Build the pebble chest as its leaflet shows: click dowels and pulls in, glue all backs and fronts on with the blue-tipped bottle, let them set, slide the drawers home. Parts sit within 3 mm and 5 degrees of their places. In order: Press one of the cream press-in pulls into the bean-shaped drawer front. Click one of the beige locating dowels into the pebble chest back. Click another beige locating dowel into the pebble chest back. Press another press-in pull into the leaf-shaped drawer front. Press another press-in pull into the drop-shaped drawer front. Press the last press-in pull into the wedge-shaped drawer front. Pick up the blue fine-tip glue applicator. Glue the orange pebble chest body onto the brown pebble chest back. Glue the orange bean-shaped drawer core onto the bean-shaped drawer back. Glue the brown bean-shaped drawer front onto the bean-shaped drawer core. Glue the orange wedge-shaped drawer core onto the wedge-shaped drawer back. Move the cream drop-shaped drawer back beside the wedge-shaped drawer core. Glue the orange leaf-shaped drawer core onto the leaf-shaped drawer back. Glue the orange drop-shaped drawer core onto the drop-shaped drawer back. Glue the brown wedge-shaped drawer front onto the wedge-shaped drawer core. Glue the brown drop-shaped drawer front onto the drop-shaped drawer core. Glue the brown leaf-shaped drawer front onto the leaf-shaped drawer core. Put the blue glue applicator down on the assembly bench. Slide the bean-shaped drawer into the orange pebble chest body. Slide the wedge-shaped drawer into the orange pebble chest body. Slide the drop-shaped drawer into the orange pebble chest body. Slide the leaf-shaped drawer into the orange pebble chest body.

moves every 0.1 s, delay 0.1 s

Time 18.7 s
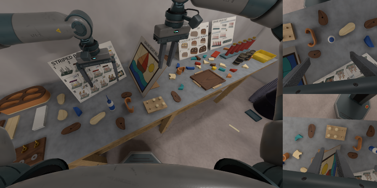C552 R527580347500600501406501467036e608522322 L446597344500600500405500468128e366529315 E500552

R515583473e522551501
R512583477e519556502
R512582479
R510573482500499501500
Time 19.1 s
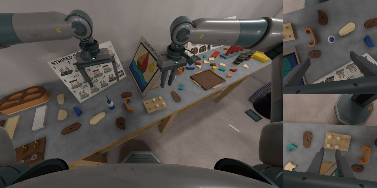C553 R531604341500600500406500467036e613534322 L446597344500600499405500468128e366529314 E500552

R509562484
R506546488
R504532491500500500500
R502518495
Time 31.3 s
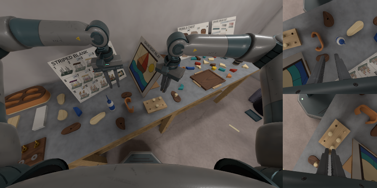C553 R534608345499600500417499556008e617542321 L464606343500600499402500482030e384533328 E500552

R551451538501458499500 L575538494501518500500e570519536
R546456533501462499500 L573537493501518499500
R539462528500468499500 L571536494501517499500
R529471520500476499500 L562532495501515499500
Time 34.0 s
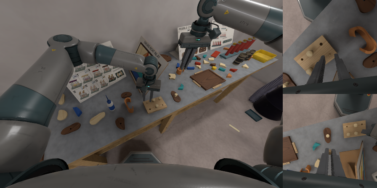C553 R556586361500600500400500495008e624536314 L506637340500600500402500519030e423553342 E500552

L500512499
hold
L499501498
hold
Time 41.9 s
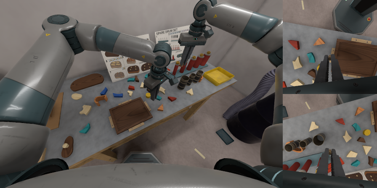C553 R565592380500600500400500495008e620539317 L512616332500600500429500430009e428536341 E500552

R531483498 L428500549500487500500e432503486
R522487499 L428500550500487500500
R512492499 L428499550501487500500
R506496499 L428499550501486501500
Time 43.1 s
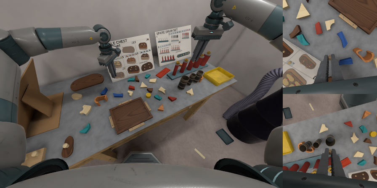C553 R578586380500600500400500495008e626537312 L446616381501600499465500406009e380541327 E500552

L428499550501486501500
L429500550501487501500
L431505549501487501500
L436513545501488501500
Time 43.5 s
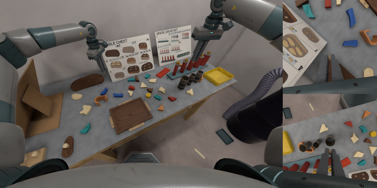C553 R578586380500600500400500495008e627537312 L424616397501600499480499402009e377543325 E500552

L451526533501491501500
L469535521502494501500
L486535510
L495528504
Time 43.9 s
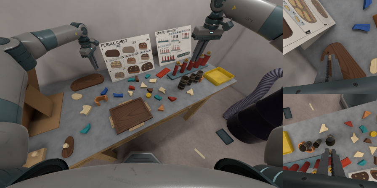C553 R578586380500600500400500495008e627537312 L406623409501600499491499400009e381548328 E500552

L499517500
hold
hold
hold
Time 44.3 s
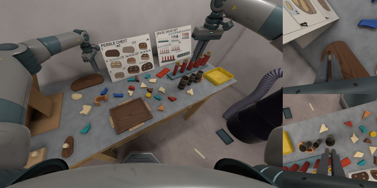C553 R578586380500600500400500495008e627537312 L405630411500600500492500400009e381552328 E500552

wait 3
L501498499
R501499499 L502498499
hold
hold
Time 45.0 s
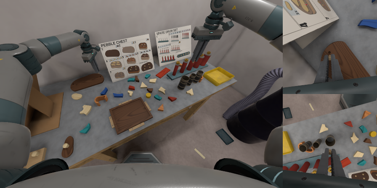C553 R578586380500600500400500495008e627537312 L405630411500600500492500400009e381552328 E500552

hold
hold
L500507499
L500516499
L500523500
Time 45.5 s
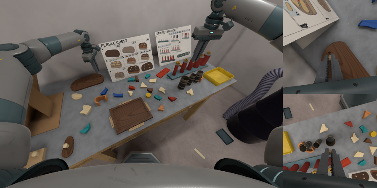C553 R578586380500600500400500495008e627537312 L406631411500600500492500400009e382552329 E500552

L500524500
L500521499
L500518498
L500515499
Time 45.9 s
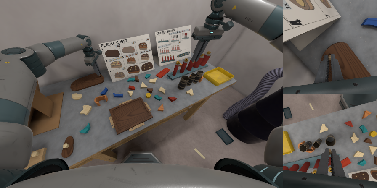C553 R578586380500600500400500495008e627537312 L406638411500600500492500400009e383556329 E500552

L500514498
L500513499
L500512498
L500512498
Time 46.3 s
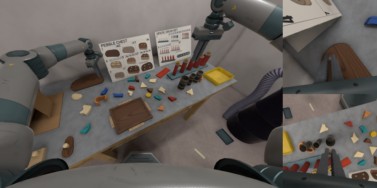C552 R578586380500600500400500495008e627537312 L406642412500600501492501400009e383559330 E500552

L500510498
L500502498
L500497498
L500496498
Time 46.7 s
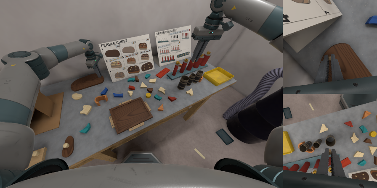C552 R578586380500600500400500495008e626538312 L406643412500600501492501400009e384560330 E500552

hold
hold
hold
hold
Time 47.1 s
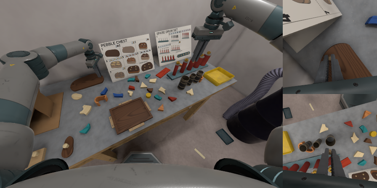C553 R578586380500600500400500495008e627537312 L406643411500600500492500400009e383559329 E500552

hold
L499497499
hold
hold
hold
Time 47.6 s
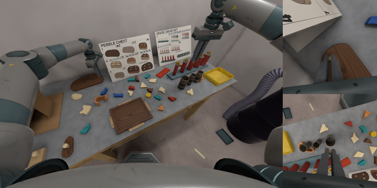C553 R578586380500600500400500495008e627537312 L406642411500600500492500400008e383559329 E500552

hold
L500498498500500500517
hold
hold
hold
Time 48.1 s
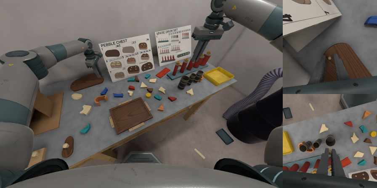C553 R578586380500600500400500495008e627537312 L405642411500600500492500400026e383559329 E500552

L500493499
L500483499
L501466498
L503449495500501500500e499472499
L505434493500502500500
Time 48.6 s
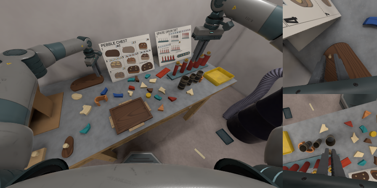C553 R578586380500600500400500495008e627537312 L405638411500600500492500400026e382556329 E500552

L506425491500503500500
L507420490500504500500
L508419489500504500500
L509418489499505500500
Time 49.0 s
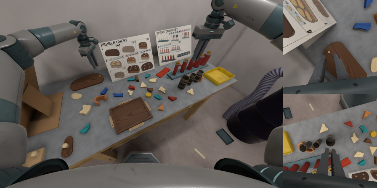C553 R578585380500600500400500495008e627537312 L407616409500600501489501401026e380543327 E500552

L509418489499504500500
L510418488499505500500
L511418486500505500500
L517424479500508500500e509461495
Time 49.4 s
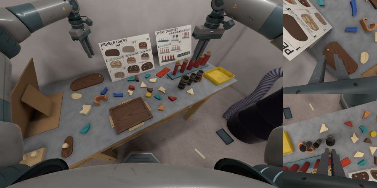C553 R578585380500600500400500495008e626537312 L410587406500600501484501401026e381528325 E500552

L525434470500512500500
L535451459499517500500
L542471451499521500500
L543486449499522500500
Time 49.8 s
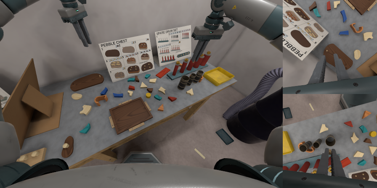C553 R578586380500600500400500495008e627537312 L418568397500600501470501404026e380519321 E500552

L540495453499520500500
L532499461499517499500
L524500471499512499500
L515501481499508499500
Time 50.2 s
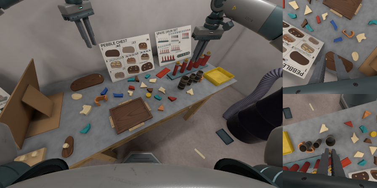C553 R578586380500600500400500495008e627537312 L429565384500600501452501412026e377518319 E500552

L508500489
hold
L501500497
hold
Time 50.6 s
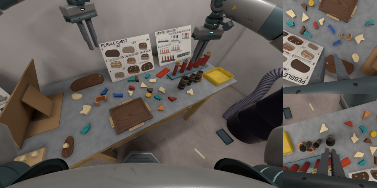C553 R578586380500600500400500495008e627537312 L433566379501600500446500416026e376518318 E500552

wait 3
L500500499
L500501499
hold
hold
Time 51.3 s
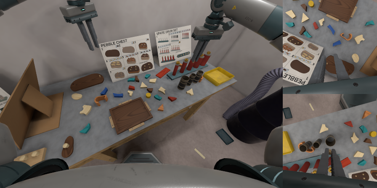C553 R578586380500600500400500495008e627537312 L433566379501600500446500416026e376518318 E500552

hold
hold
B500501504
B498505515
B496511530
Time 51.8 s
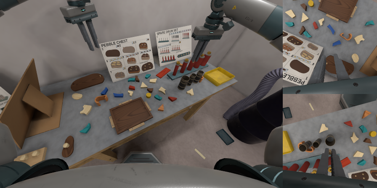C553 R578586380500600500400500495008e627537311 L433566379501600500446500416026e376518319 E500552

B493517546
B491522559
B490525568
B490527573
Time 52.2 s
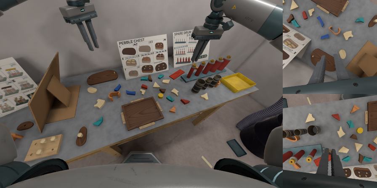C553 R578586380500600500400500495008e629537309 L433566379500600500447500415026e379518321 E500552

B489527574
B489525571
B490522563
B493518552
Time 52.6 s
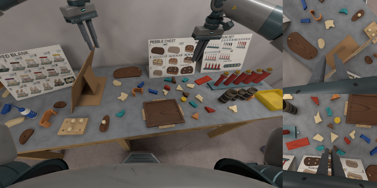C553 R579586380501600500400501495008e631537309 L433566379501600500446500416026e380518321 E500552

B495514538
B497508522
B499504511
B502505515
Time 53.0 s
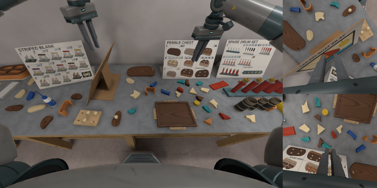C553 R579586380501600500400501495008e628537312 L434566379501600500446501416026e378519319 E500552

B503510529
B503516545
B504522558
B504526567
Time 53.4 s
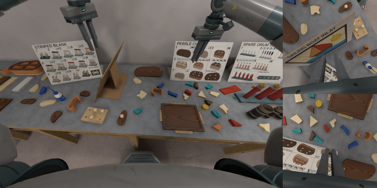C553 R578587380499600500400499495008e628538309 L433566379500600500446500416026e378518320 E500552

B504528572
B504528573
B505526571
L502498498 B504523563
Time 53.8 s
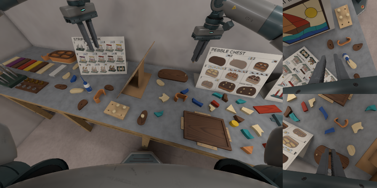C553 R579586380500600500400500495008e631537308 L433566379501600500446500416026e381518320 E500552

B503519553
B502514539
B502508523
hold
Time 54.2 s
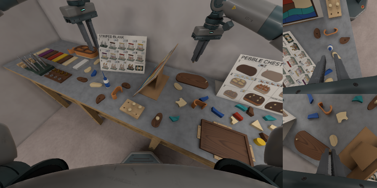C553 R579586380501600500400501495008e629537310 L434566379501600500446501416026e379518319 E500552

hold
hold
hold
hold
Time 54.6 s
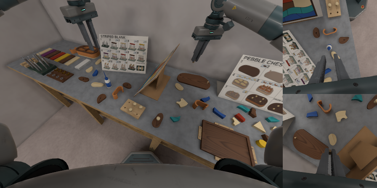C553 R578586380500600500400500495008e626538312 L433566379501600500446500416026e376518318 E500552

hold
hold
hold
hold
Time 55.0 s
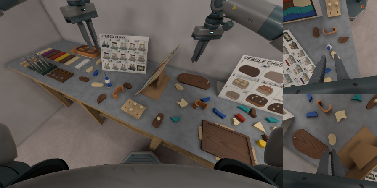C553 R578586380500600500400500495008e627537312 L433566379501600500446500416026e377518318 E500552

R502507505500504500500 L506506492500500500510
R503517512500509500500 L512515484
R505532522500515500500 L521528473
R507544531501521500500 L529538465
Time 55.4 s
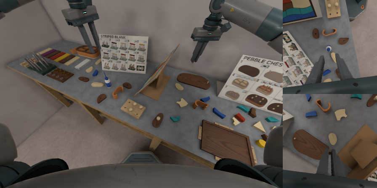C553 R579589382500600500400500500008e626538313 L435569377501600500446500416036e376519318 E500552

R508552536501524500500 L535546458
R509554538501526499500 L539550454
R508549534501524499500 L541552451500499500500e504517509
R507542529501521499500 L541553450e508516511
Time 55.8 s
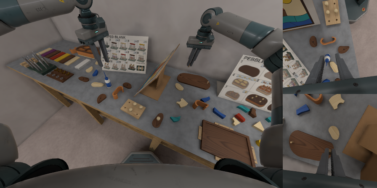C553 R582605394500600499403500526008e621545317 L446583364500600500447500415036e374524319 E500552

R505531521501515500500 L541553449
R504521514501511500500 L541552449
R502511508 L541553449
L542552450
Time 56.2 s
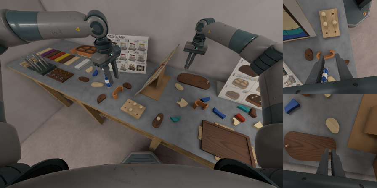C553 R583615401500600499409500542008e616551322 L459600349500600501447500415036e377529322 E500552

L540551452
L539549454e535525524
L534543459e533522521
R499499499 L528536465
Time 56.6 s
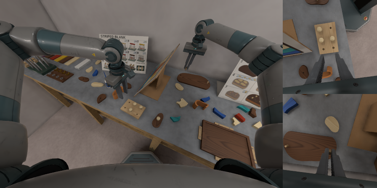C553 R584616401500600500410500543008e616552322 L471617334500600500447500415036e386536330 E500552

L521527473
L514519481
L508511488
hold
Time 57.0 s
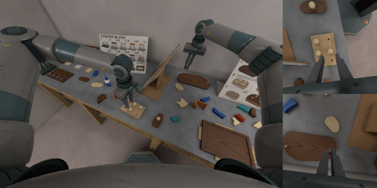C553 R584616401500600500410500543008e616552322 L478626326500600500447500415036e395542334 E500552

L501501497500499500500
hold
hold
hold
hold
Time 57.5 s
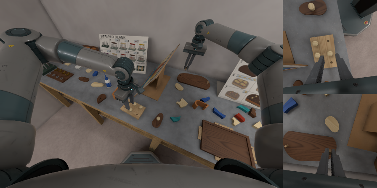C553 R584616401500600500410500543008e616552322 L479627325500600500448500415036e396543335 E500552

hold
R498498499 L498499499
hold
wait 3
L499510499
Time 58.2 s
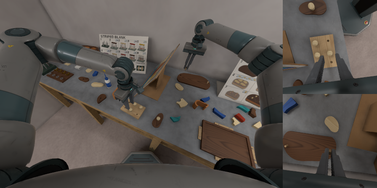C553 R583616402500600500410500543008e615551322 L479627325500600500448500415036e396543335 E500552

L499521499
L499532499
L499535499
L499531499
